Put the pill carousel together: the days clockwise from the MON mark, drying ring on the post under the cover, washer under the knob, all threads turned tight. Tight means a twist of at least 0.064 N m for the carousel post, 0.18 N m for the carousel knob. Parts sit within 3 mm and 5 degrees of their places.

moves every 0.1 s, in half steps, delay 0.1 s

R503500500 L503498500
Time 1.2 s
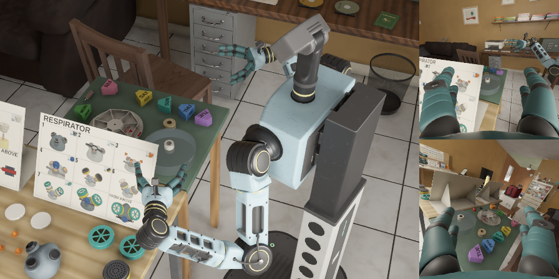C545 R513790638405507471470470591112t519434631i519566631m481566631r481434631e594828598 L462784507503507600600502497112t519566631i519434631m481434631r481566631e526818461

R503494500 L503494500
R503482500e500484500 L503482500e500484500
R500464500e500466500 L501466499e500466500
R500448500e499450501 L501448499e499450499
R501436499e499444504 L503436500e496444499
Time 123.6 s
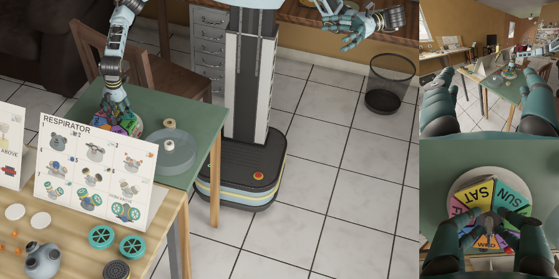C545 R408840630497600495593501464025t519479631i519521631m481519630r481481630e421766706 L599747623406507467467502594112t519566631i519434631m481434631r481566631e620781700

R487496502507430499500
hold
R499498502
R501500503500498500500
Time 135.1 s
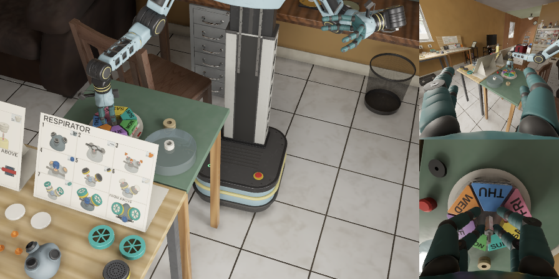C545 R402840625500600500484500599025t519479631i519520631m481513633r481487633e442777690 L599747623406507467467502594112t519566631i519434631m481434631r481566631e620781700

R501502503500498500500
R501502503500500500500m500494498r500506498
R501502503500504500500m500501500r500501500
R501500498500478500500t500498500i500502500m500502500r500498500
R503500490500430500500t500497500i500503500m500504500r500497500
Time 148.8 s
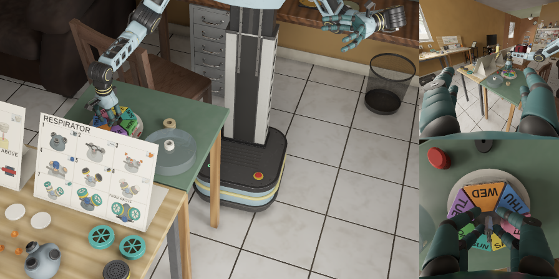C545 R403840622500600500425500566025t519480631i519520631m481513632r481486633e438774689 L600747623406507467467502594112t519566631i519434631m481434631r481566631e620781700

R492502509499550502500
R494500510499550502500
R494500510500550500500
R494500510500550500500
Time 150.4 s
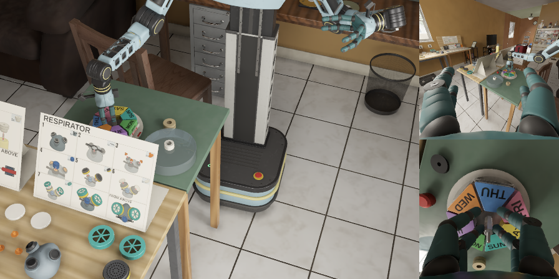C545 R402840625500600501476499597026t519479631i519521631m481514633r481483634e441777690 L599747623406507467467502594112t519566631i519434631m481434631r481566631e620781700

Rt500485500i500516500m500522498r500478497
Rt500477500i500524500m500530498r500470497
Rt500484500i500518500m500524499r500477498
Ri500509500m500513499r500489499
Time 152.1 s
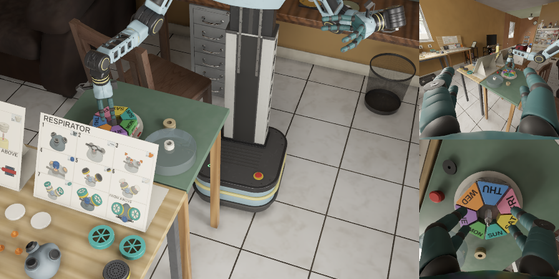C545 R402830625500600501476499597072t519456631i519544631m481544631r481456631e440777691 L599747623406507467467502594112t519566631i519434631m481434631r481566631e620781700

R543468501491474520500
R583474503484450537500
R621494506474430550500
R647514507464416555500e539548642
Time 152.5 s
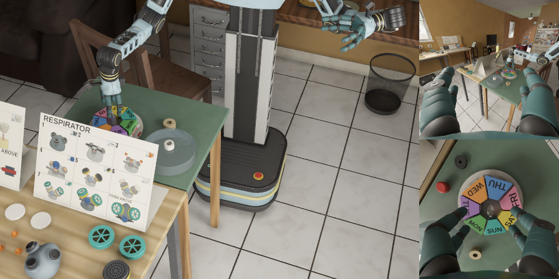C545 R409826625487599494460500592072t519456631i519544631m481544631r481456631e441780697 L599747623406507467467502594112t519566631i519434631m481434631r481566631e620781700

R662522511455410555500e531530657
R664526515446408550500e519508662
R661528520440406544500
R657532522435406534500
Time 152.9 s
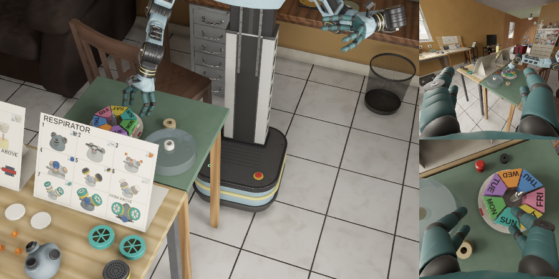C545 R433829625468586460422499562072t519456631i519544631m481544631r481456631e447786720 L600747623406507467467502594112t519566631i519434631m481434631r481566631e620781700

R649536525435410525500
R619550521445428515500
R580560517461450508500
R544550511478472502500
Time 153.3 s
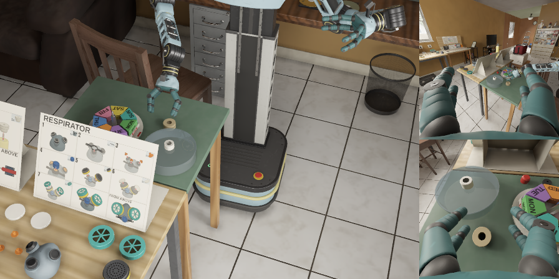C545 R455835627483562424402499521072t519456631i519544631m481544631r481456631e450783741 L599747624406507467467502594112t519566631i519434631m481434631r481566631e620781700

R519530506491486500500
hold
hold
hold
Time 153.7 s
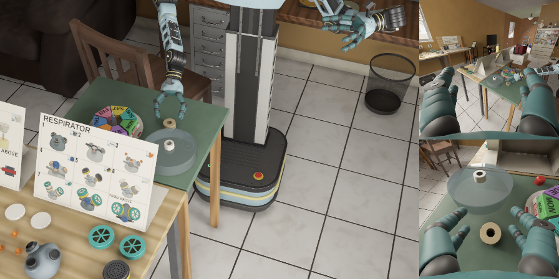C545 R459840628490557419401500513072t519456631i519544631m481544631r481456631e452783743 L599747623406507467467502594112t519566631i519434631m481434631r481566631e620781700

hold
hold
R495514502t500505500i500495500m500494500r500506500
R492530502t500511500i500489500m500488500r500512500
R492542502t500511500i500489500m500488500r500512500e514508492
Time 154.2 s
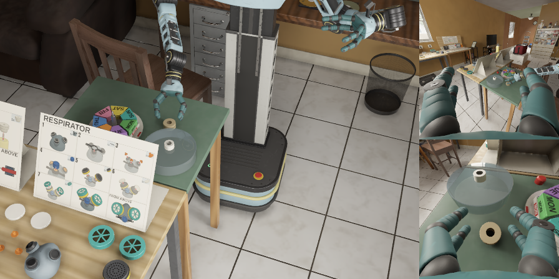C545 R458841628490558419401500512067t519459631i519542631m481542631r481459631e452783743 L599747624406507467467502594112t519566631i519434631m481434631r481566631e620781700

R496542502t500512500i500489500m500488500r500512500e517510491
R499532502t500512500i500488500m500488500r500512500e513508493
Rt500502500i500498500m500498500r500502500e507504495
Rt500503498i500494498m500493498r500507498
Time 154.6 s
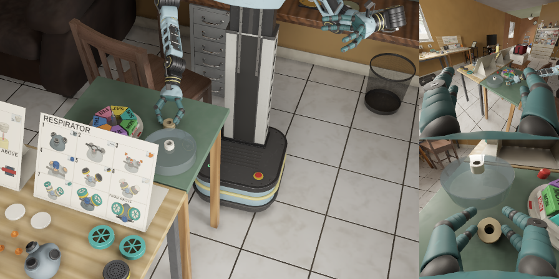C545 R458847628490557419401500512038t519474632i519528632m481530632r481471632e455784742 L599747624406507467467502594112t519566631i519434631m481434631r481566631e620781700

Rt500505498i500489497m500487497r500513497
Rt500510497i500484495m500482495r500518495
R497496501t500507498
R488474500500498500500i500494498
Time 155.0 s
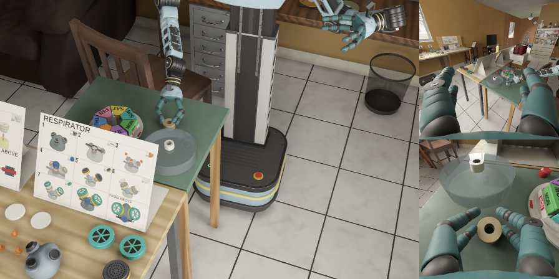C545 R458848628490558419401500512020t519480629i519517628m481529631r481472631e455784741 L599747624406507467467502594112t519566631i519434631m481434631r481566631e620781700

R473450499499496502500m500483496
R438432495499490502500
R407430493500486500500e367432491
R381434490500482500500e349408479
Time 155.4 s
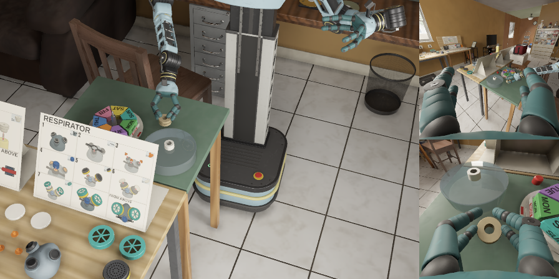C545 R452840628492557419400499510015t519482628i519513627m481529631r481472631e448781742 L600747624406507467467502594112t519566631i519434631m481434631r481566631e620781700

R368438490500480500500e352390469
R364440489500480500500e365376463
R364440489500480500500e383368455
R366440489500480500500
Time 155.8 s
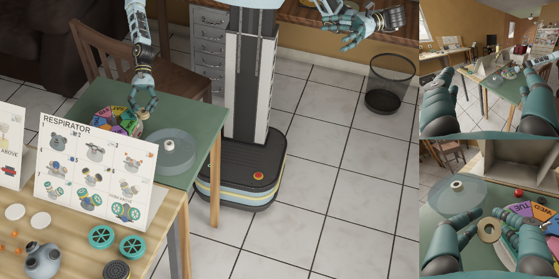C545 R432831626501557418400499499015t519482628i519513627m481529631r481472631e424766739 L599747624406507467467502594112t519566631i519434631m481434631r481566631e620781700

R371442489500482500500
R385452492500486500500
R403466496500490500500
R437482501
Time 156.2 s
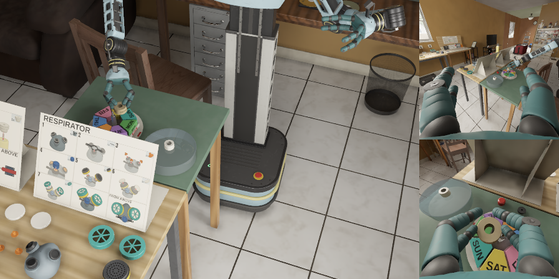C545 R412822624509557419401500488015t519482628i519513627m481529631r481472631e410745730 L599747623406507467467502594112t519566631i519434631m481434631r481566631e620781700

hold
R491500504
R499502502
R502504501
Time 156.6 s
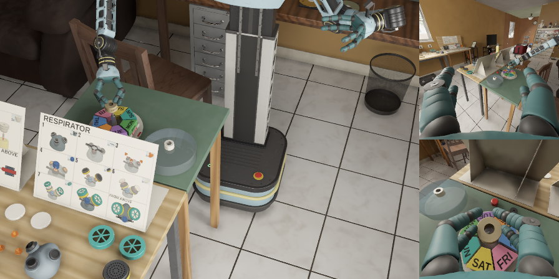C545 R406821624511557419401500487015t519482628i519513627m481529631r481472631e408740727 L599747623406507467467502594112t519566631i519434631m481434631r481566631e620781700

hold
hold
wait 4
R502504501
R503510502
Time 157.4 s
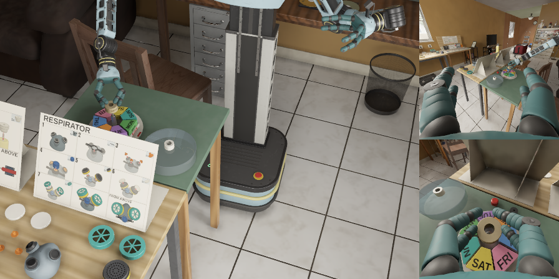C545 R406822624511557419401500487015t519482628i519513627m481529631r481472631e408740727 L599747623406507467467502594112t519566631i519434631m481434631r481566631e620781700

R503520502
R502528504
R501532503
R501532503
